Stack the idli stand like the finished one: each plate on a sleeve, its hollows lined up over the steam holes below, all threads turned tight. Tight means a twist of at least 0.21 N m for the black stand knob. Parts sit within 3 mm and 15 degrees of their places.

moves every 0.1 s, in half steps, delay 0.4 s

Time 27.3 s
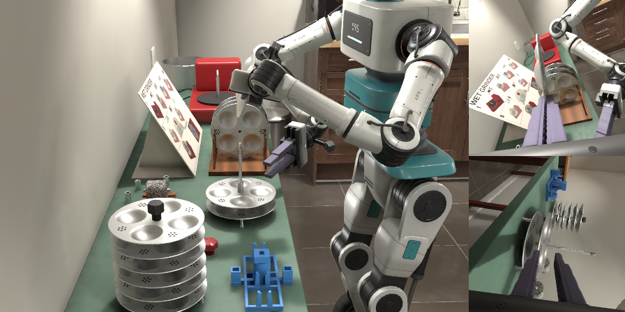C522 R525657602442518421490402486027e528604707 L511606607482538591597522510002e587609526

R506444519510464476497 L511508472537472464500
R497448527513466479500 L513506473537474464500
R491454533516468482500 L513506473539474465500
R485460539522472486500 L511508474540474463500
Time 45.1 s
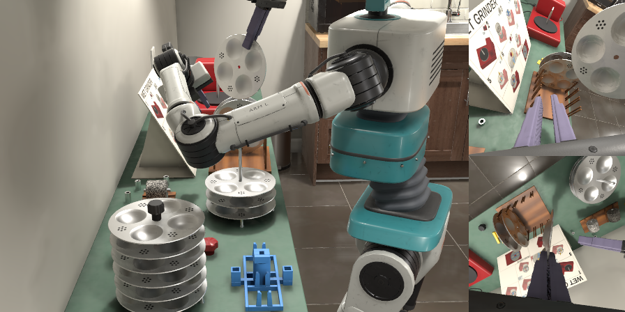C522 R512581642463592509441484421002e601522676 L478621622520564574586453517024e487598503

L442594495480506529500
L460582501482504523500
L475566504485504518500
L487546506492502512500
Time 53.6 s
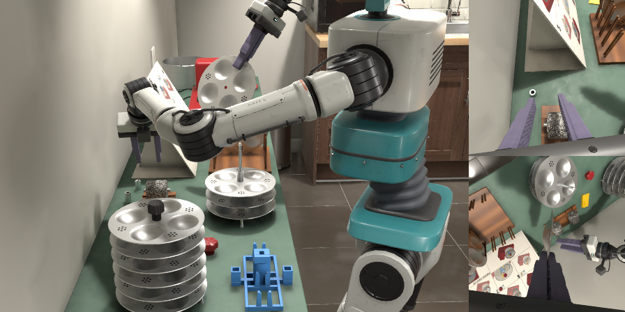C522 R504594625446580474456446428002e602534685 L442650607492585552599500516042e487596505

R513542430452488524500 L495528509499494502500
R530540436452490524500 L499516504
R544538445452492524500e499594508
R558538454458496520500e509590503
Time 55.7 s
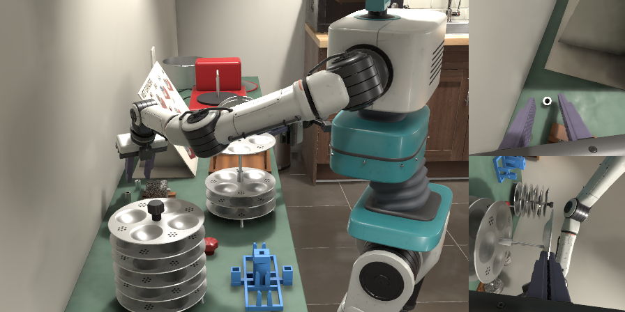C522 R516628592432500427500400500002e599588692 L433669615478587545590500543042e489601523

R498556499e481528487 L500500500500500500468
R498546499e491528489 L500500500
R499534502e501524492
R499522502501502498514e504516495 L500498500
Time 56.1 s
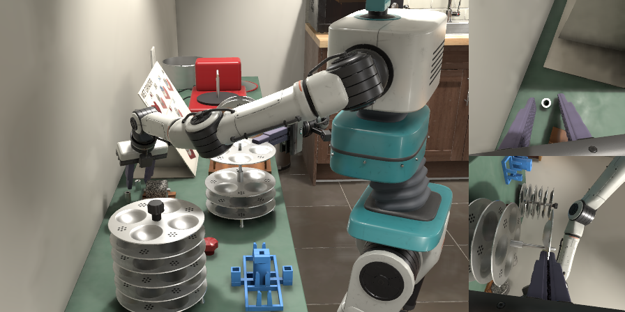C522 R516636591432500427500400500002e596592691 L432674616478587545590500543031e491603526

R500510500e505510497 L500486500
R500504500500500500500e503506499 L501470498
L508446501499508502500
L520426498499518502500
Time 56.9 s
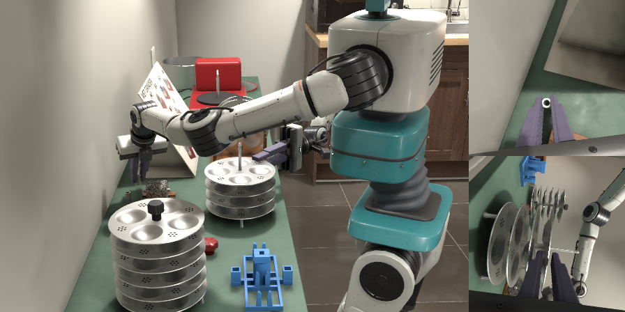C522 R516648591432500427500400500016e594599688 L433667616479587545591501541014e489601524

R539500542e547484516 L596428460497544495500
R548498552499502497500e566482518 L599432457498544493500
R537498553494506485500e571480515 L599434455498544493500
R520496549488512473500e563474513 L601436451497544495500
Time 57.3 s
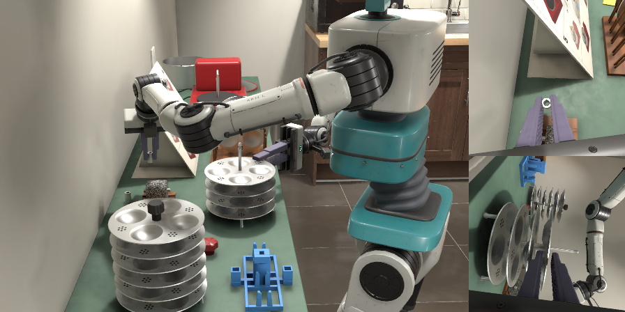C522 R517648592432500427500400500016e595598688 L446649612490587548599502516014e486594512

R502488556482518460500 L601438450499544496500
R489482564477524454508 L601442450501544496500
R476478570476526452500 L602444448501546496500
R471474575476528452500 L602450448501546496500
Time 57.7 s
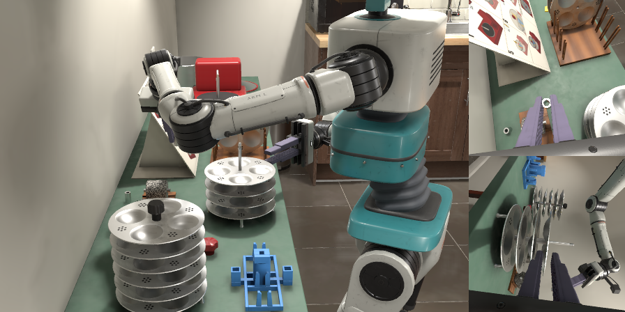C522 R525648602430502428495400502016e608594692 L466633603508588548599499484014e485590501

R466470577475530454500 L595464450503546499500
R465468579473532455500 L583484454503544499500
R467466580475534456500 L557510468503536499500
R469464578476534458500 L531530483500526500500
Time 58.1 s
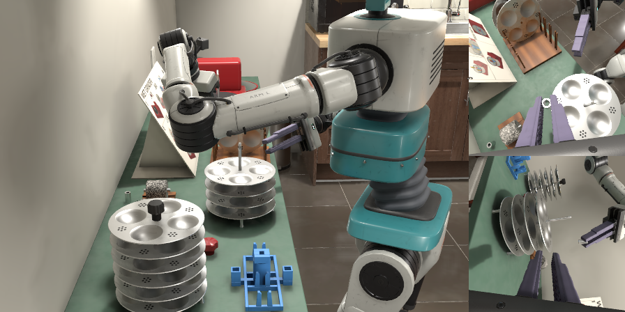C522 R523644616422516439465408520024e620585694 L488621591524587543588498453014e486586493

R475464574475532460500 L515534492500514500500
R483462570477532461500 L505528497
R488460572479536461500
R492460573481542462500 L500504500
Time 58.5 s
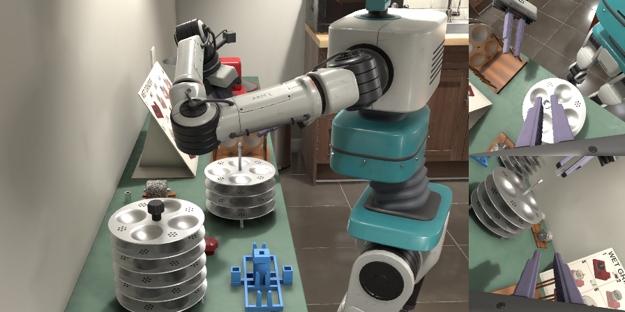C522 R516637633418534454445431547024e629577694 L505617582536586535570500428014e487586489

R497462571481544462500
R503464566481546462500
R505470561483546463500
R504478558485548463500
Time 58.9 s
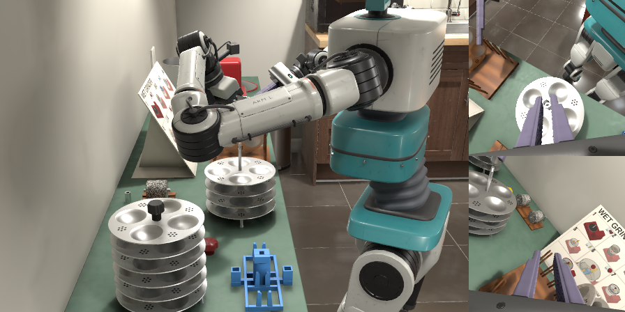C522 R512629648421551467443459571024e634573693 L507622581538586533565500424014e488589488

R502490549487548464500
R501502542488548466500
R496512530490542473500
R492522516492532478500
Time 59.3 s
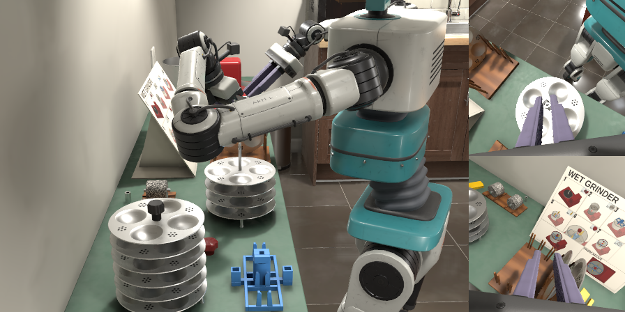C522 R512621663430569484463484591024e632570693 L507622581538587533565500424014e488589488

R489526507497518489500
R489526503
R494516500500500500500 L500500500
hold
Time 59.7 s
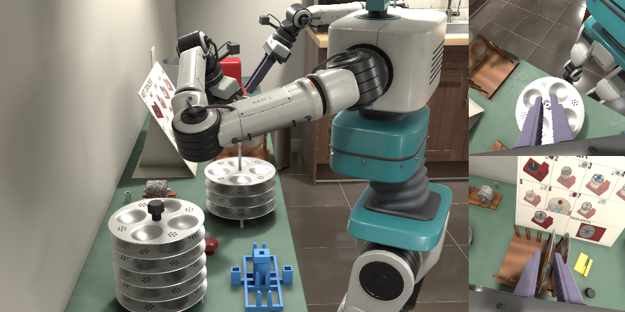C522 R512621672445584498494499600024e621566695 L507622581538587533565500424014e488589488

hold
R494510500 L500508500
R485522501 L497516501
R477534501 L497518501
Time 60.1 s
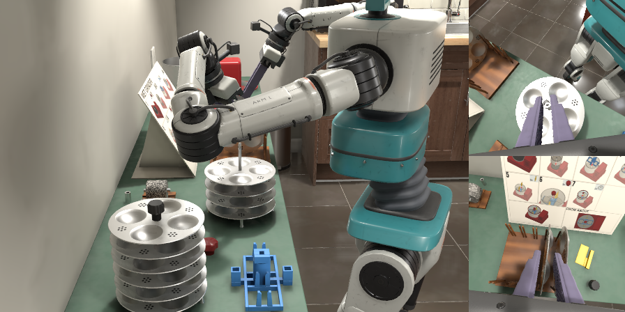C522 R510625673450586501502500600024e616566695 L507622581538586533565500424014e488589488

R475540500 L500518500
R481534500 L500526500
R487522500500498500476 L500536500
R494510500 L500550500
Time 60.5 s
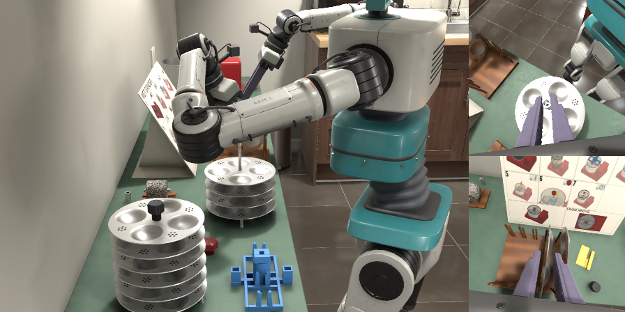C522 R509628673450586501502500600024e614566695 L507624581538587533565500424014e488590488

R498502499500500500500 L500560500
L500556500
L500544500
L500530500
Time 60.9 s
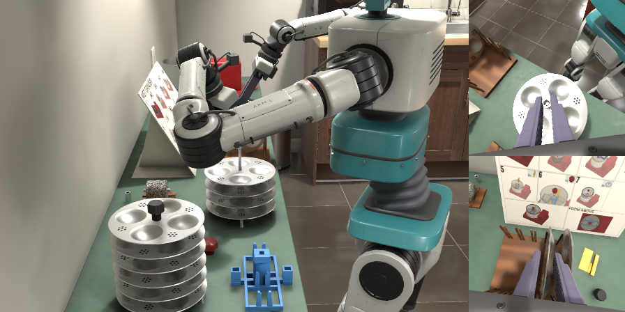C522 R504635673450587500501500600024e609568695 L507630581538587533565500424014e489592487

R500498500 L500520500499500502528
R500488500 L498510499
R500474500e504484499 L500502500500500500500
R500454500 Le498496499
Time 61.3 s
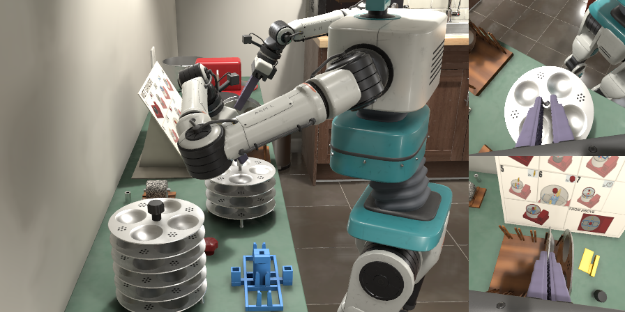C522 R504635673450587500501500600002e609568695 L507642581538586533565500424014e491597486

R500434500
R500410500
R500400500 L500500500
R499410496491500501500 L497488497
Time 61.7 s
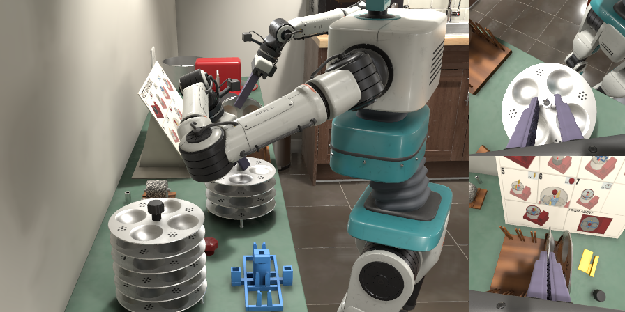C522 R504632673450587500501501600002e609567695 L507644581538587533565500424039e491598486

R500432487480500504500 L494472494
R500450468462498506500 L487458489
R499464445449494506500 L479452482497502501500
R498480425444492504500 L458470469496504507500
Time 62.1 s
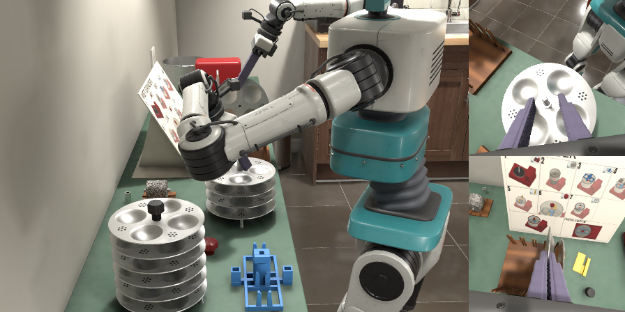C522 R504615673450587500501500600002e610561695 L507644581538587533565500424042e491597486

R496490410442490504500 L436498458492508512500
R497498402441490501500 L413520452490514516500
R498502398441490499500e493528502 L395530454490522518500
R496506391442490497500 L384530469492528525500
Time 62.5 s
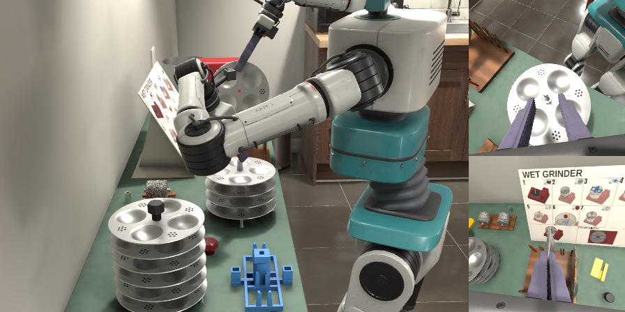C522 R504603666448582477498526596002e612561695 L504636579537587532565500424042e490594485

R498510387442490495500 L377526490494532530500
R500516382442492495500 L376522517497534535500
R500522382442494495500 L379520540498538537500
R499532384445496494500 L384518558499540540500
